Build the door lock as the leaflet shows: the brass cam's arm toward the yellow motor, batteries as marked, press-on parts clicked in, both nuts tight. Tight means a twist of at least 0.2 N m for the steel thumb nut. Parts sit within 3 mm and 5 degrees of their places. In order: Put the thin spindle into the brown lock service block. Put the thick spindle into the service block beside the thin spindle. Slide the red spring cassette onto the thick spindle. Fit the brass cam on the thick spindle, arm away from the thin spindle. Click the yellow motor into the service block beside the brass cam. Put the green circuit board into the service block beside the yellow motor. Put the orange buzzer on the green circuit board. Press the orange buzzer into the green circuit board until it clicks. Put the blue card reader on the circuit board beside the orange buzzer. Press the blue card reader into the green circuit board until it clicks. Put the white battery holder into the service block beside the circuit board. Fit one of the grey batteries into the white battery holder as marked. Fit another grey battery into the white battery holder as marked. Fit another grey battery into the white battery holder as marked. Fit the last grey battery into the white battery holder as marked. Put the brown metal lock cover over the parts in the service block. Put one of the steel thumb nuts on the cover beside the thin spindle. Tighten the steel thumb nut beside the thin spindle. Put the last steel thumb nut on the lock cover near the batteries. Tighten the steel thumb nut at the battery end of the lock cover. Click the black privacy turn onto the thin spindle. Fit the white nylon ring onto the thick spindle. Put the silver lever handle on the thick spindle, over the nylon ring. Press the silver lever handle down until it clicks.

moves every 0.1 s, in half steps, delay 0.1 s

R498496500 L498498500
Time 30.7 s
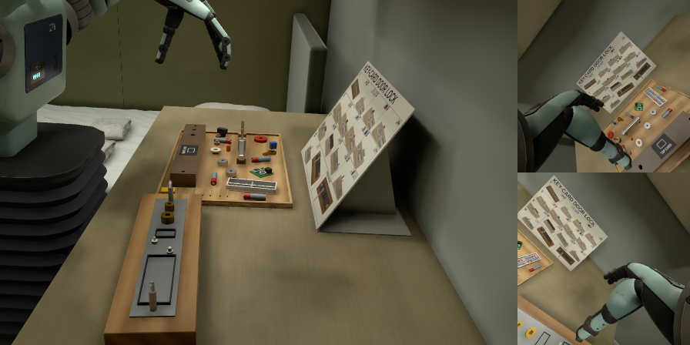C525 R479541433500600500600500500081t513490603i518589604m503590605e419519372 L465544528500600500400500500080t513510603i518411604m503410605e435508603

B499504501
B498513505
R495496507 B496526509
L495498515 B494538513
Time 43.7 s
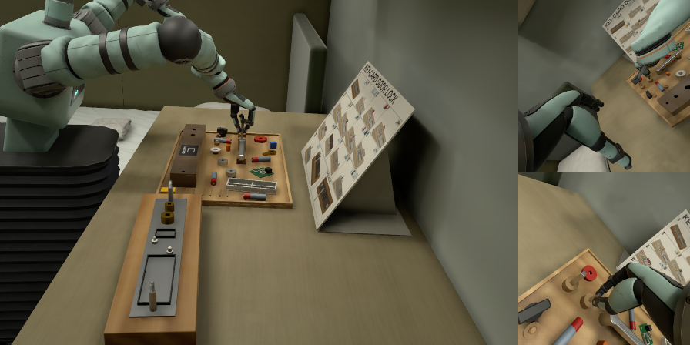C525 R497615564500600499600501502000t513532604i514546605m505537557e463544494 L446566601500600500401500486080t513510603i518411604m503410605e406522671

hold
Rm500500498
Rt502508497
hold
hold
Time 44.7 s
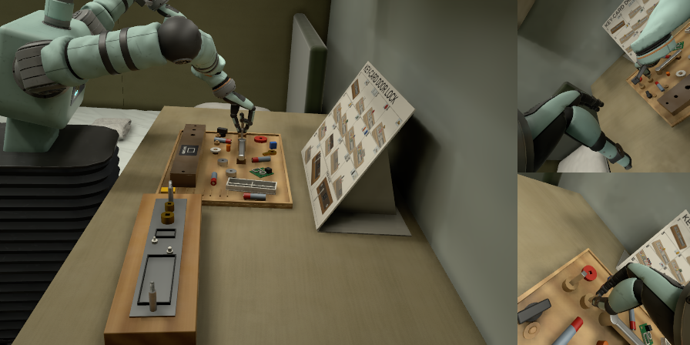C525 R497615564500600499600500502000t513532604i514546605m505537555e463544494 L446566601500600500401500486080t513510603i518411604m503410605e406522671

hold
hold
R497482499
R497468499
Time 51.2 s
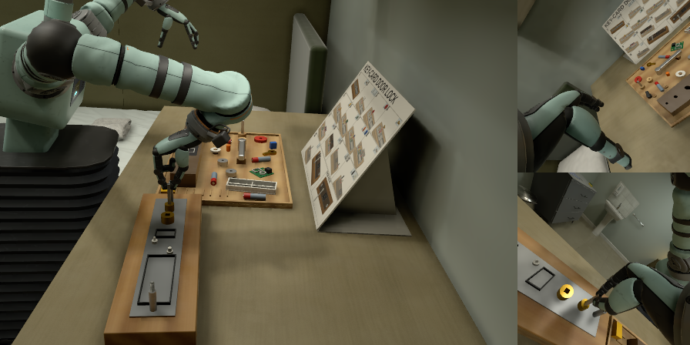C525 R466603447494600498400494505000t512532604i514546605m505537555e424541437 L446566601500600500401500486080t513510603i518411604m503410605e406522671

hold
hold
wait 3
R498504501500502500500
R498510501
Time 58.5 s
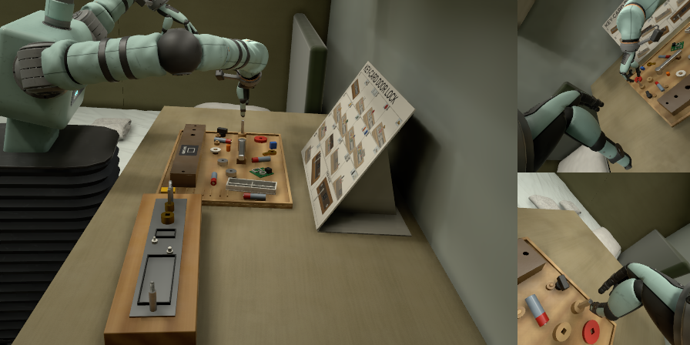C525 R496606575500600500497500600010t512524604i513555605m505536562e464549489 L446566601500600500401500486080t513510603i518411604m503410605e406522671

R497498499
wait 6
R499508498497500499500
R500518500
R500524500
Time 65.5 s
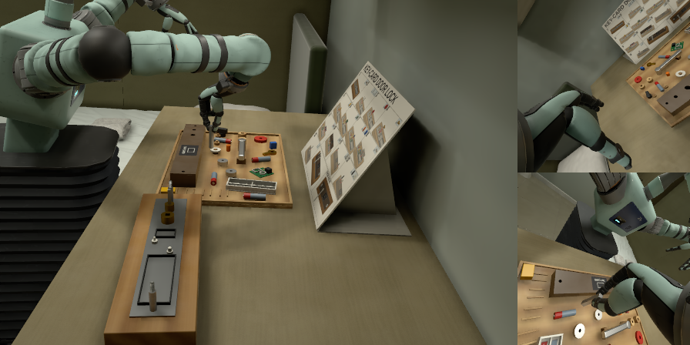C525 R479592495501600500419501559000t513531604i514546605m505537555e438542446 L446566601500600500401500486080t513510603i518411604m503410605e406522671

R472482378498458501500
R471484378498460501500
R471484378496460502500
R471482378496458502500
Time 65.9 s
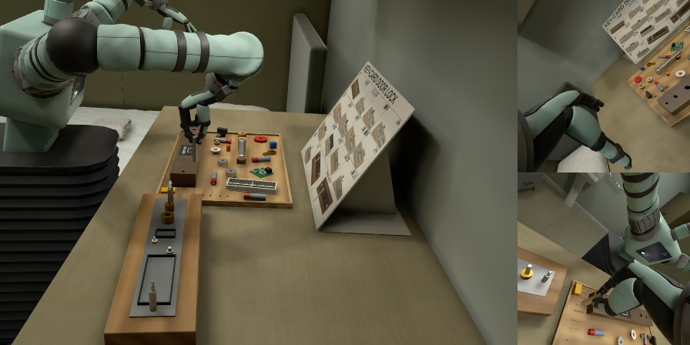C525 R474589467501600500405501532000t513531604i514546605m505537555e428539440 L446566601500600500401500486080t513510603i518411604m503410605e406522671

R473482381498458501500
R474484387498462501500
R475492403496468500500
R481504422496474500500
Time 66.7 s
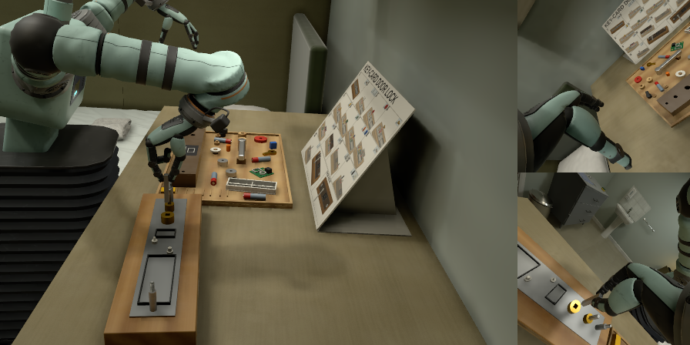C525 R467596436500600500400500496000t513531604i514546605m505537555e420539435 L446566601500600500401500486080t513510603i518411604m503410605e406522671

R496512500
R496500502499500498500
hold
hold
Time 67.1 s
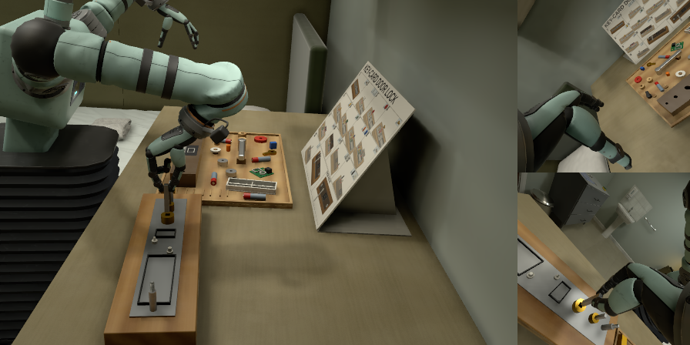C525 R467598436500600500400500496000t513531604i514546605m505537555e420540435 L446566601500600500401500486080t513510603i518411604m503410605e406522671

hold
hold
hold
R497494504
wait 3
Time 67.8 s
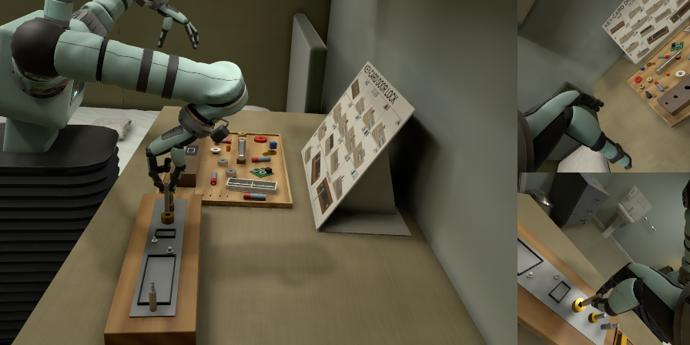C525 R467598436500600500400500496000t513531604i514546605m505537555e420540435 L446566601500600500401500486080t513510603i518411604m503410605e406522671

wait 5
R496500502
R497506499499500498500
R497506499
R496504502
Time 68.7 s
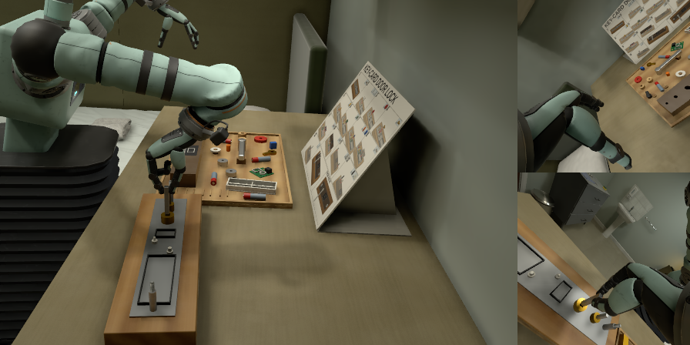C525 R467600436501600499400501496000t513531604i514546605m505537555e420541435 L446566601500600500401500486080t513510603i518411604m503410605e406522671

hold
R498500501
hold
hold
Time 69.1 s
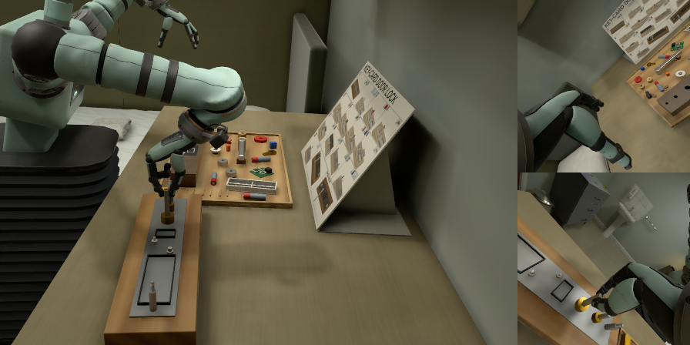C525 R467601436501600499400501496000t513531604i514546605m505537555e420541435 L446566601500600500401500486080t513510603i518411604m503410605e406522671

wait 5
R497502504
R497508504
R498508501497500499500
R498506501
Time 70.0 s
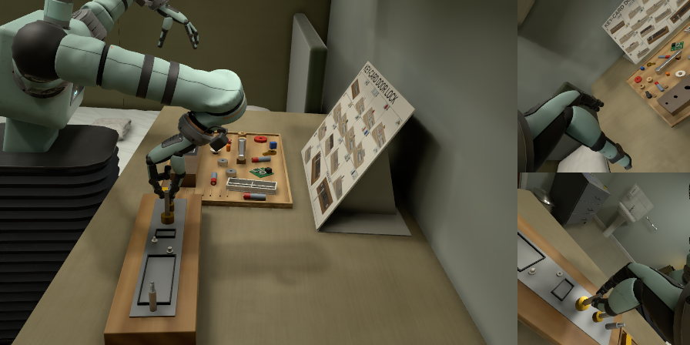C525 R467603436501600499400501496000t513531604i514546605m505537555e420541435 L446566601500600500401500486080t513510603i518411604m503410605e406522671

hold
hold
hold
hold
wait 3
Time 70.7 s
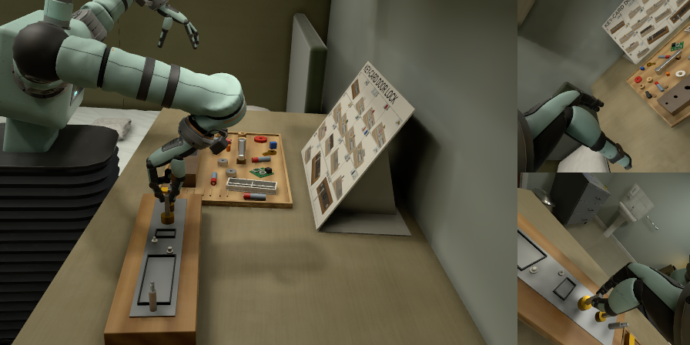C525 R467604436501600498400501496000t513531604i514546605m505537555e420541435 L446566601500600500401500486080t513510603i518411604m503410605e406522671

Rt501505499i501496499
Rt500501500i500499500
Rt500499500i500501500
Rt500498500i500501500
Rt500498500i500502500
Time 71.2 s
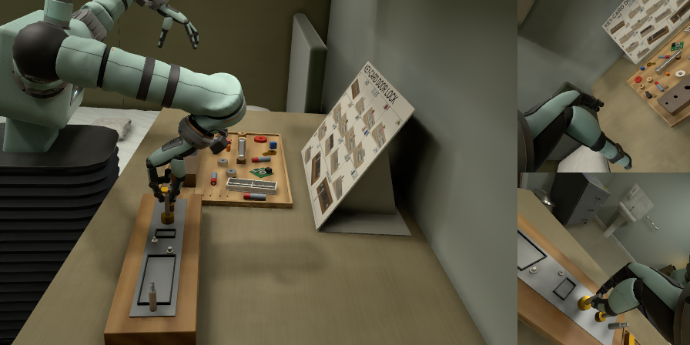C525 R467604436501600498400501496001t513529604i514548605m505537555e420541435 L446566601500600500401500486080t513510603i518411604m503410605e406522671

Rt500497500i499503500
hold
Ri499503500m500499503
Rm500498503
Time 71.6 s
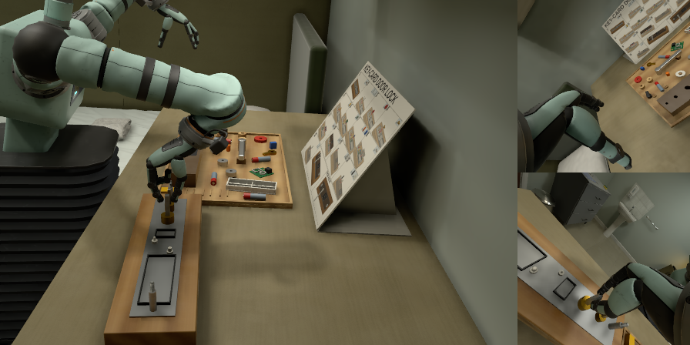C525 R467604436501600498400501496005t513526604i513551605m505536555e420541435 L446566601500600500401500486080t513510603i518411604m503410605e406522671

Ri500502500m500500505
R496488502m500501504
R496474502
R499466503m500500502
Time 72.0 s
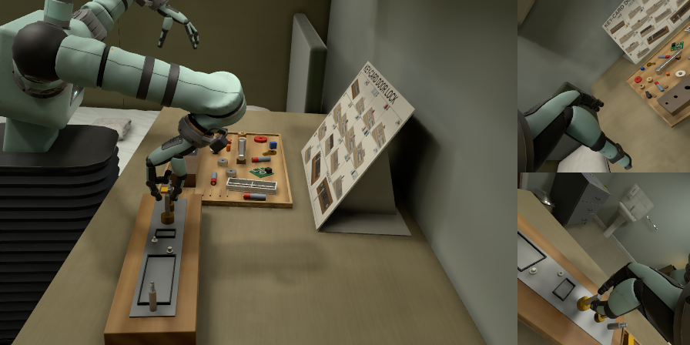C525 R467601436501600499400501496006t513526604i513553605m505536560e420541435 L446566601500600500401500486080t513510603i518411604m503410605e406522671

R498470501m500500502
R496480502
hold
R498494501
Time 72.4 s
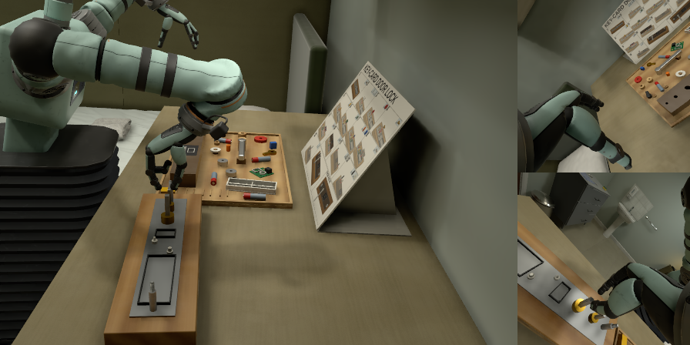C525 R467598436501600499400501496006t513526604i513553605m505536562e419540435 L446566601500600500401500486080t513510603i518411604m503410605e406522671

hold
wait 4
Rt500498500i500502500
Rt500491502i500511502m499501510
Rt500479502i502522502m499509527
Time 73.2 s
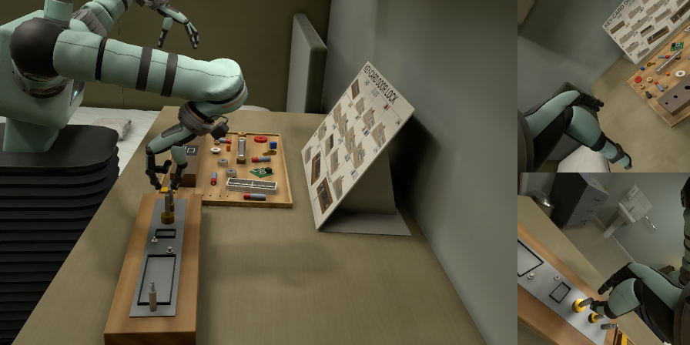C525 R467597436501600498400501496010t513523605i513556606m505536565e419540435 L446566601500600500401500486080t513510603i518411604m503410605e406522671

Rt500470499i505529499m499533539
Rt500473497i505525497m500552531
Rt500482497i505515497m501541515
Rm501524502
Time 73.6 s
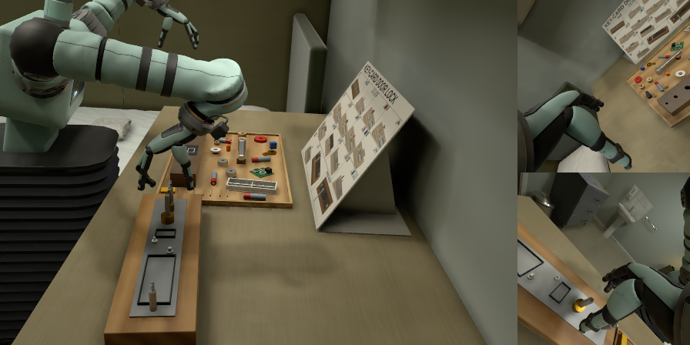C525 R467597436501600498400501496079t513493604i518588605m504581606e419540435 L446566601500600500401500486080t513510603i518411604m503410605e406522671

hold
hold
R503490523500494500500t500510501i500495501m500494499
R511482548500486500500t500516501i500489501m500489500
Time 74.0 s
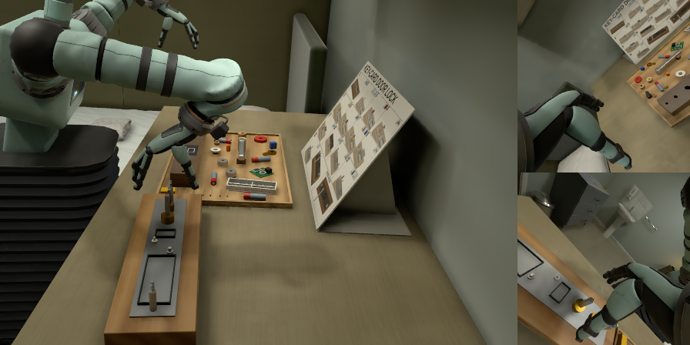C525 R468597438501600499400501494081t513492604i520588605m505587605e420540435 L446566601500600500401500486080t513510603i518411604m503410605e406522671

R522476579500474500500t500515501i500488501m500488500
R530476604500464500500t500510500i500489500m500488500e551472539
R535486617500452500500i500496500m500495500
R535500621500440500500i500496500m500495500
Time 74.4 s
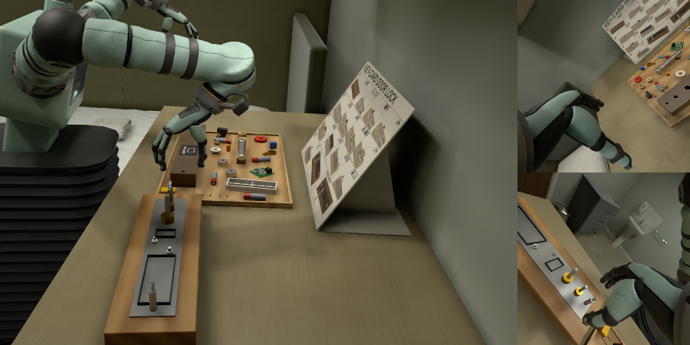C525 R474593459501600498406501467054t513507605i520574606m505573605e430535443 L446566601500600500401500486080t513510603i518411604m503410605e406522671

R535514621501434502500i500501500m500499500
R535518621501430502500t500505500i500498500m500498500
R535520621503428501500t500501500
R536520623503428501500t500501500i500499500
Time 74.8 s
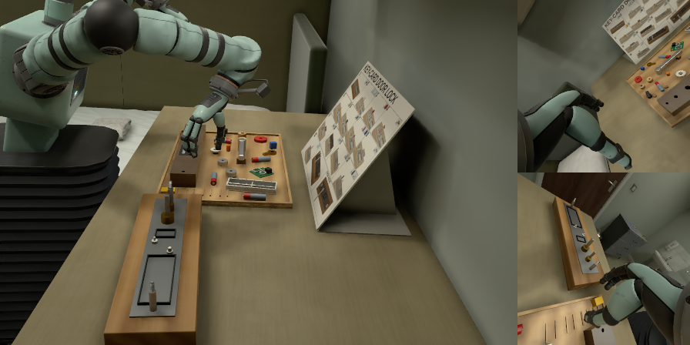C525 R482598485501600498435499424049t513510605i520573606m505571605e445533459 L446566601500600500401500486080t513510603i518411604m503410605e406522671

R536520623502428499500t500498500i500497500
R537522622502428499500i500498500
R537522621503428501500
R537520621502428499500
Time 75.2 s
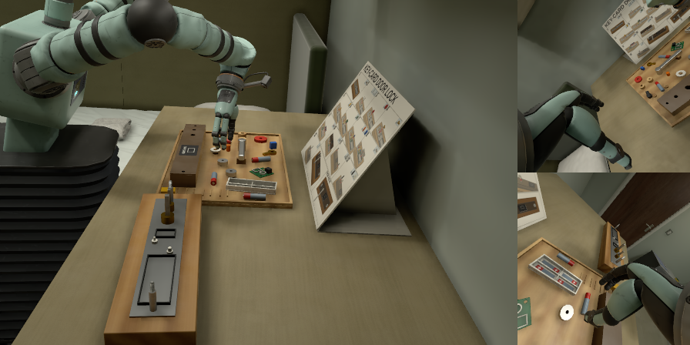C525 R491603513500600499484499401049t513509605i520571606m505571605e457533479 L446566601500600500401500486080t513510603i518411604m503410605e406522671

R537520621502428499500
R537520621502428499500
R537522621502428499500
R538522620502430499500
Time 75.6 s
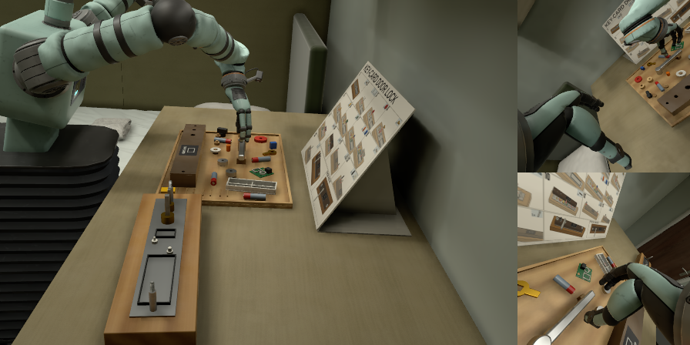C525 R499608540500600499538499407049t513509605i520571606m505571605e461536500 L446566601500600500401500486080t513510603i518411604m503410605e406522671

R537522616502438499500m500499500e510540573
R535524612504446498500
R531524596504460498500
R526520577502472499500
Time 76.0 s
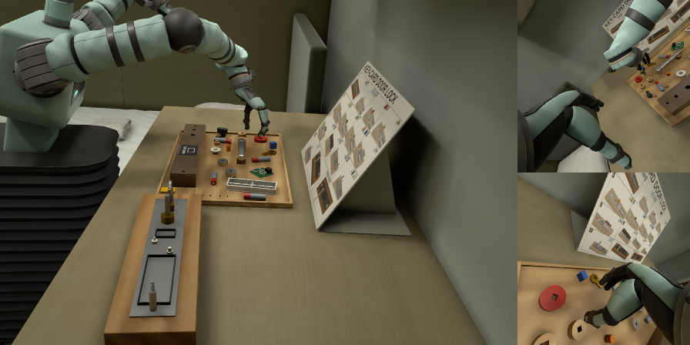C525 R507614564499600499571500429049t513509605i520571606m505570605e462544516 L446566601500600500401500486080t513510603i518411604m503410605e406522671

R518512554502482499500
R510506533503488496500
R505502513
R501498502502498499500
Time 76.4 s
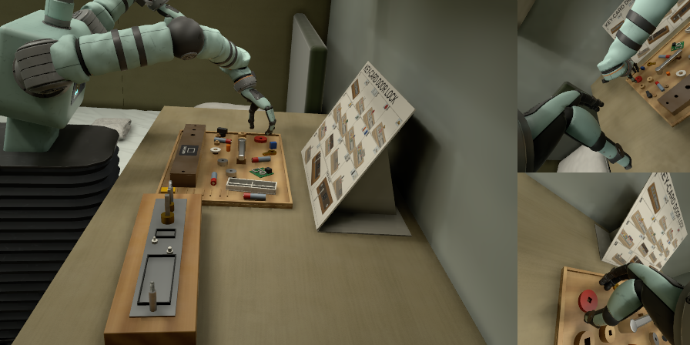C525 R510617573500600500577500437049t513509605i520571606m505570605e462548523 L446566601500600500401500486080t513510603i518411604m503410605e406522671

hold
hold
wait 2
R500498496
R499498494
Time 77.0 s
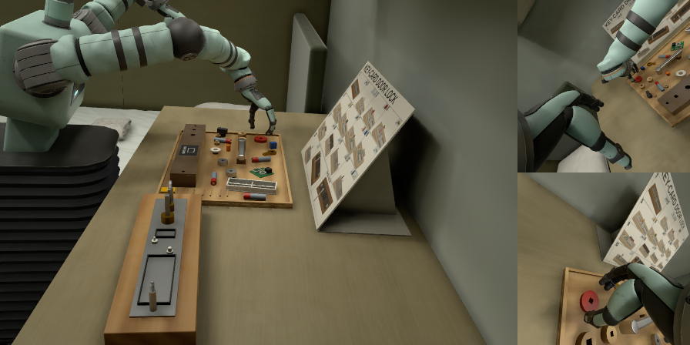C525 R510617573500600500578500437049t513509605i520571606m505570605e462548523 L446566601500600500401500486080t513510603i518411604m503410605e406522671

hold
R498496496
hold
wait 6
R498500496500484500500
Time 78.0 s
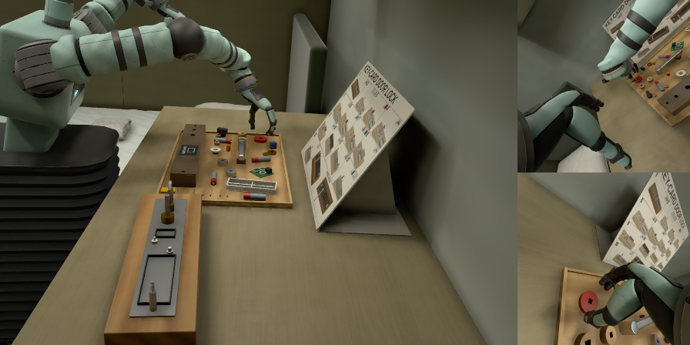C525 R510617572500600500578500437049t513509605i520571606m505570605e462548522 L446566601500600500401500486080t513510603i518411604m503410605e406522671

R498504496500472500500
R498514496500478500500
R498524496500490500500
R499524498
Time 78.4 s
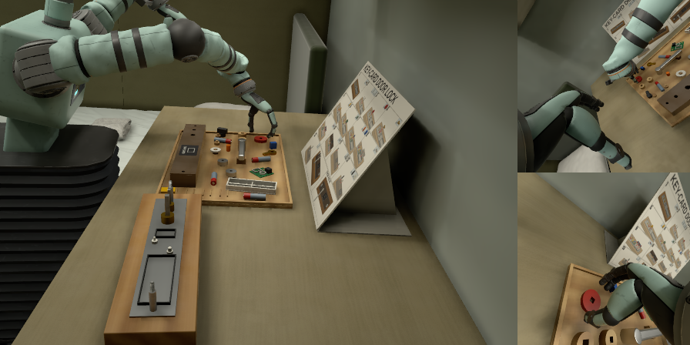C525 R510620572500600500586500449049t513509605i520571606m505570605e463549519 L446566601500600500401500486080t513510603i518411604m503410605e406522671

R499516498
hold
R496500497
hold
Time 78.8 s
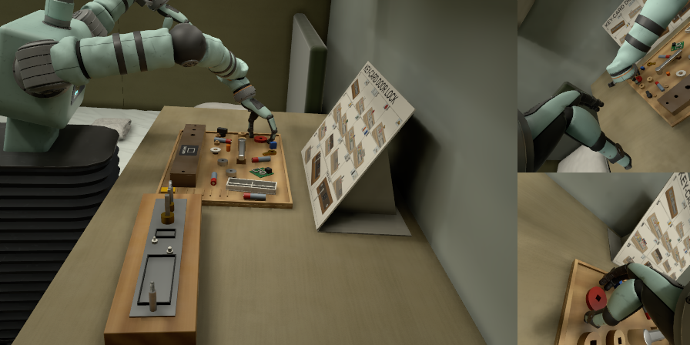C525 R510623572500600500586500449049t513509605i520571606m505570605e463551519 L446566601500600500401500486080t513510603i518411604m503410605e406522671

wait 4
Rt500505500i500496500m500495500
hold
Ri500496500m500495500
Rt500504500i500495500m500495500
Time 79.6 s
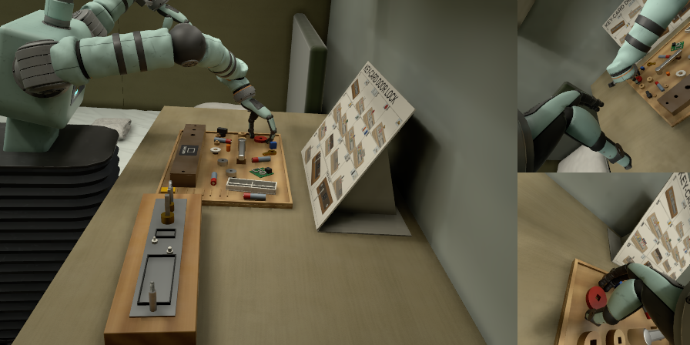C525 R510623572500600500586500449041t513513605i520567606m505566605e463551519 L446566601500600500401500486080t513510603i518411604m503410605e406522671

Rt500504500i500495500m500495500
R499498498t500504500i500495500m500495500
Rt500504500i500494500m500495500
Rt500499500i500494500m501500500
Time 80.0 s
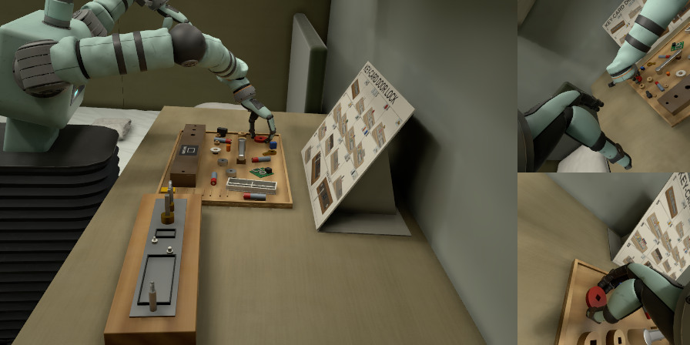C525 R510623572500600500586500449034t513515605i520562606m505561606e463551519 L446566601500600500401500486080t513510603i518411604m503410605e406522671

Rt500501500i500498500m500499500
Rt500509499i500497499m500496499
Rt501517497i499494498m500493498
Rt502520495i499491498m500491497
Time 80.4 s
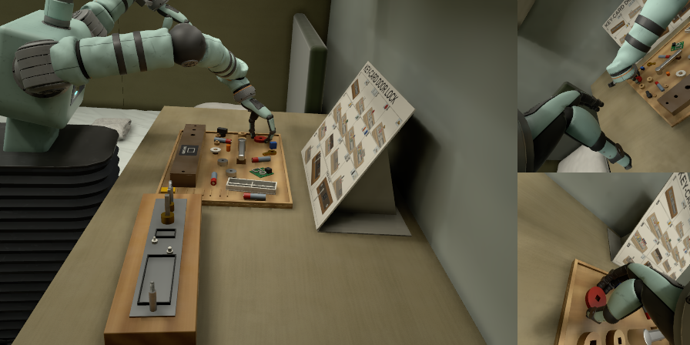C525 R510623572500600500586500449032t513516605i520561605m505560605e463551519 L446566601500600500401500486080t513510603i518411604m503410605e406522671

hold
Rt502519495i499490498m500490497
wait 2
Rt502518496i499492498
hold
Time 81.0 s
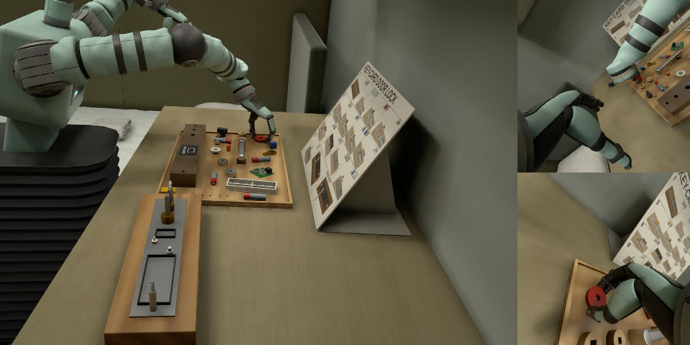C525 R510623572500600500586500449031t513517604i520560605m506560605e463551519 L446566601500600500401500486080t513510603i518411604m503410605e406522671

Rt502519496
hold
Rt501519496m499492498
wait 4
R498484496
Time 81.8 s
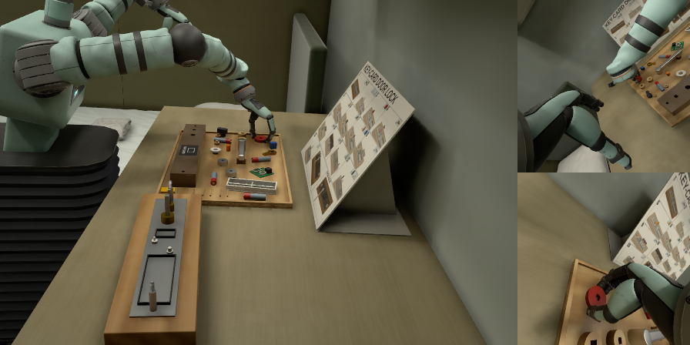C525 R510623572500600500586500449031t513517605i520561605m505560605e463551519 L446566601500600500401500486080t513510603i518411604m503410605e406522671

R498468496
R497464499
R497470499
R499480498
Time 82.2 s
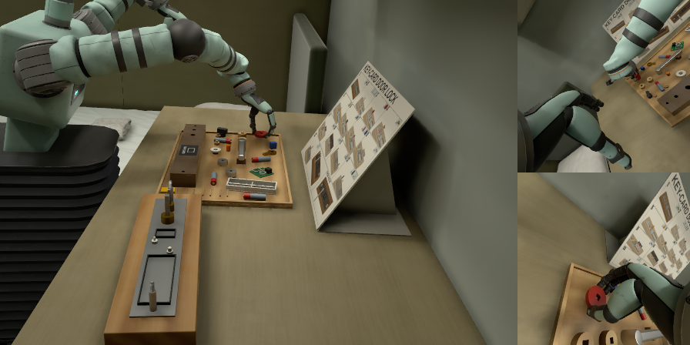C525 R510618572500600500586500449031t513517605i520561605m505560606e462547519 L446566601500600500401500486080t513510603i518411604m503410605e406522671

R499490498
hold
hold
hold
hold
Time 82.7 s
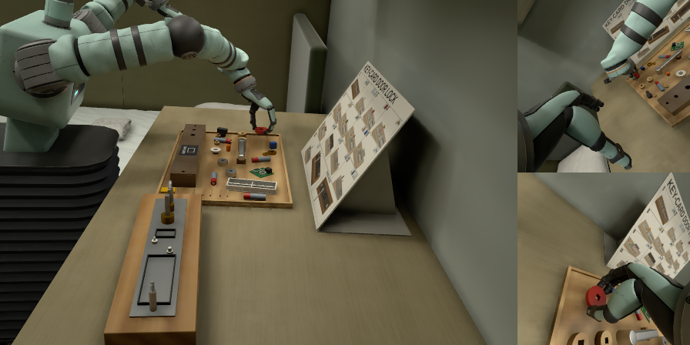C525 R510616572500600500586500449031t513517605i520561605m505560606e462546519 L446566601500600500401500486080t513510603i518411604m503410605e406522671

hold
R497478495
R495462489500504500500
R489464470500516500500
R481476445500528500500
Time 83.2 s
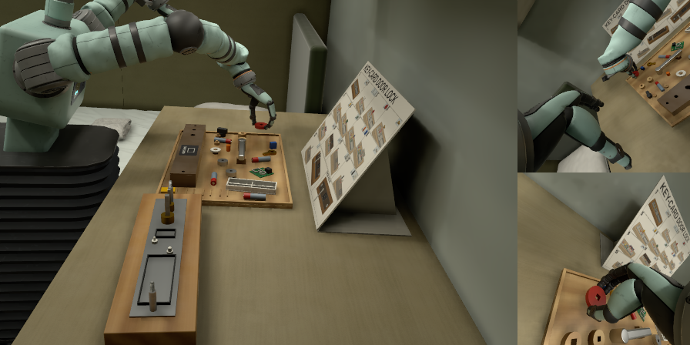C525 R509611569500600500583500445031t513517605i520561605m505560606e462542516 L446566601500600500401500486080t513510603i518411604m503410605e406522671

R473482415501542502500e504484451
R466482394501554502500
R463482384501560502500
R462482380498562501500
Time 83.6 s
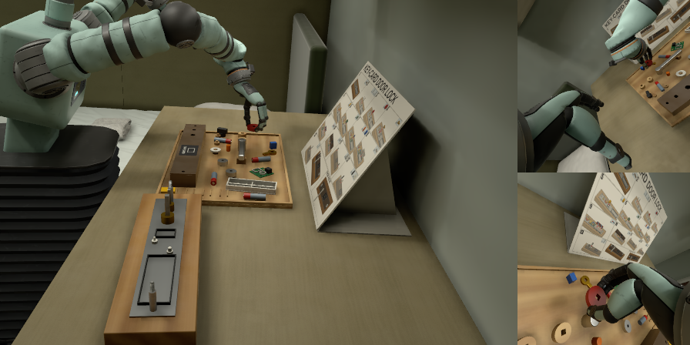C525 R503607548500600501557501418031t513517605i520561605m505560606e462537502 L446566601500600500401500486080t513510603i518411604m503410605e406522671

R460482381498564501500
R460482381499564503500
R461482379499564503500
R461482379499564503500
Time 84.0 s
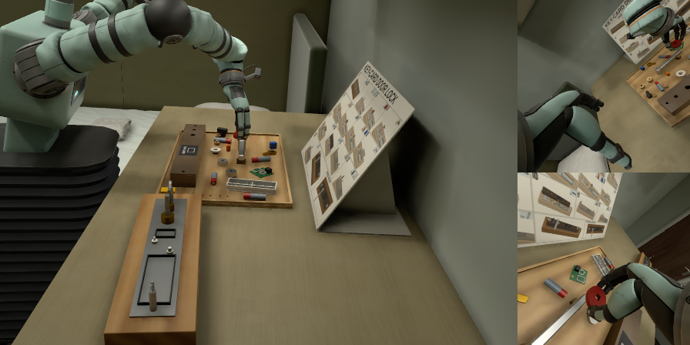C525 R494604522500600502513502401031t513517605i520561605m505560606e458533485 L446566601500600500401500486080t513510603i518411604m503410605e406522671

R460482381499562503500
R460482381497562504500
R460480381497564504500e460506417
R462482380499564503500e454508418
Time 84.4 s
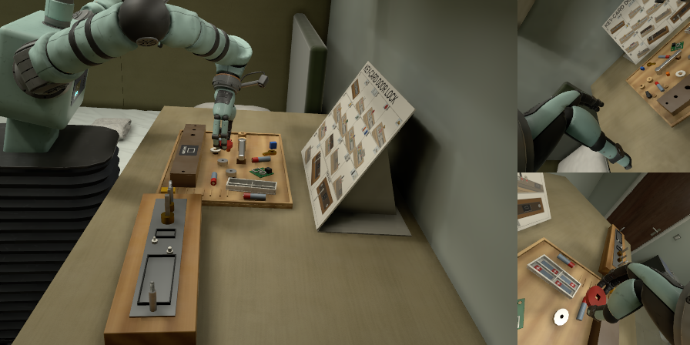C525 R486600496499600502466502406031t513517605i520561605m505560606e449532465 L446566601500600500401500486080t513510603i518411604m503410605e406522671

R462482380499562503500e448508423
R460482381499562503500e442506431
R460482381499564503500
R463480382496564502500
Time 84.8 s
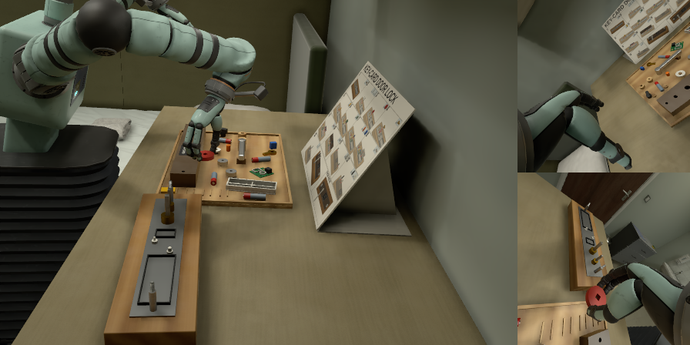C525 R478597470499600503427502432031t513517605i520561605m505560606e435533448 L446566601500600500401500486080t513510603i518411604m503410605e406522671

R461482383496562502500
R461482388499560503500
R465484401499552503500
R471488416497544504500
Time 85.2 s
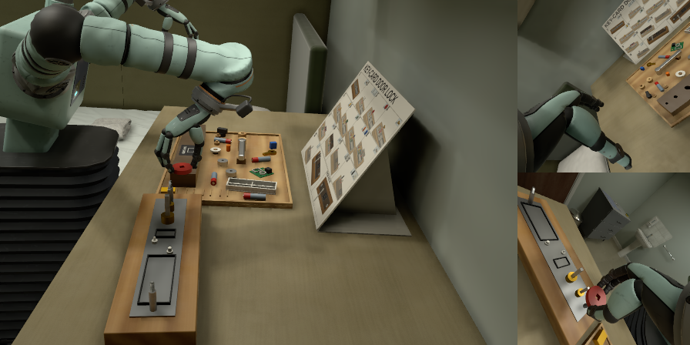C525 R470594446499600504405500470031t513517605i520561605m505560606e423536439 L446566601500600500401500486080t513510603i518411604m503410605e406522671

R477498438496532502500
R486508460498520501500
R492516479498512501500
R496520496
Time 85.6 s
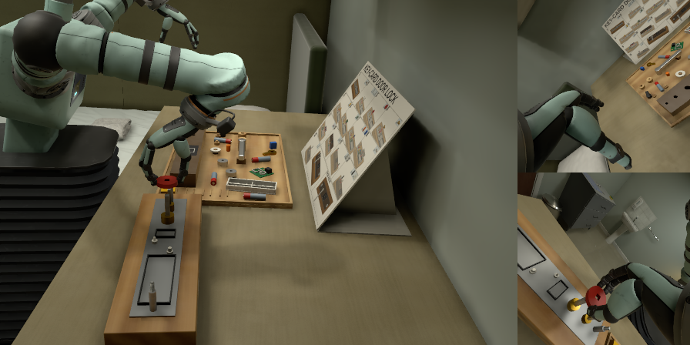C525 R467596436498600503401499488031t513517605i520561605m505560606e420538436 L446566601500600500401500486080t513510603i518411604m503410605e406522671

R496512502
hold
hold
hold
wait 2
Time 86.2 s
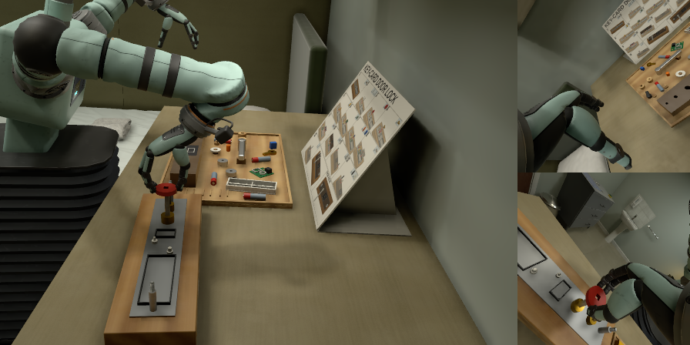C525 R467598436498600503401499488031t513517605i520561605m505560606e420539436 L446566601500600500401500486080t513510603i518411604m503410605e406522671

R497496504
hold
R497494504
hold
hold
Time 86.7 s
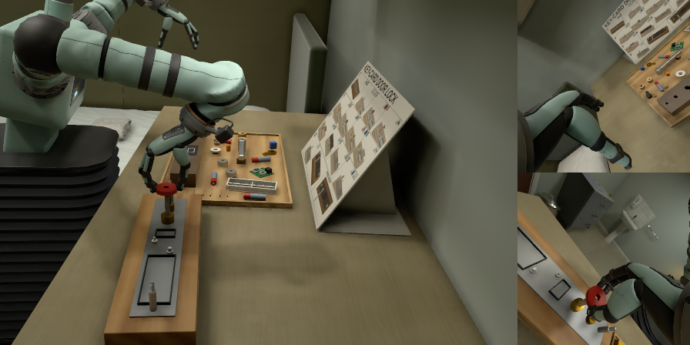C525 R467598437498600503401499488031t513517605i520561605m505560606e420539436 L446566601500600500401500486080t513510603i518411604m503410605e406522671

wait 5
R497500499501498497500
R499504498501496497500
R497504499
R498500501
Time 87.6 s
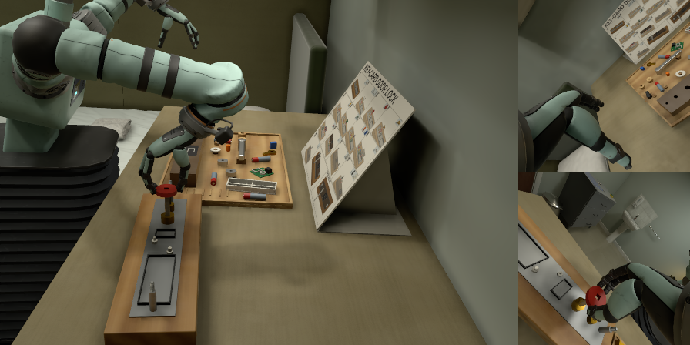C525 R467599436499600503401500486031t513517605i520561605m505560606e420539436 L446566601500600500401500486080t513510603i518411604m503410605e406522671

R498500501
R496500502
R496502502
R496502502
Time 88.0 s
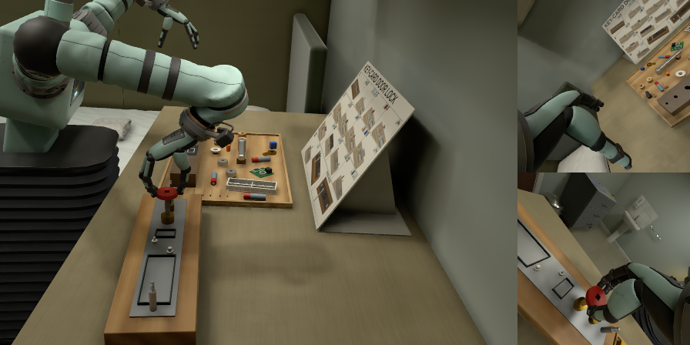C525 R467600436499600503401500486031t513517605i520561605m505560606e420540436 L446566601500600500401500486080t513510603i518411604m503410605e406522671

hold
R498496501
hold
hold
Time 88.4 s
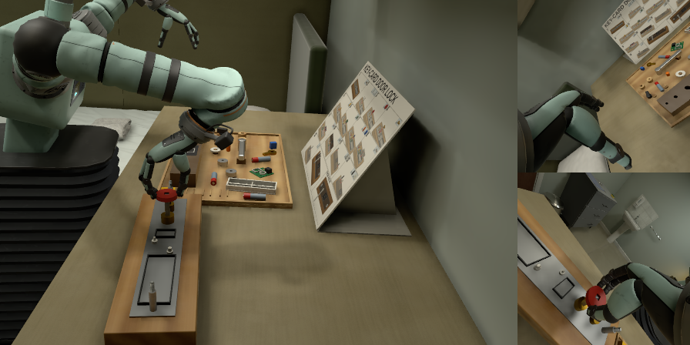C525 R467601436499600503401500486031t513517605i520561605m505560606e420540436 L446566601500600500401500486080t513510603i518411604m503410605e406522671

hold
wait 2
R496506502
R497518504
R497522504
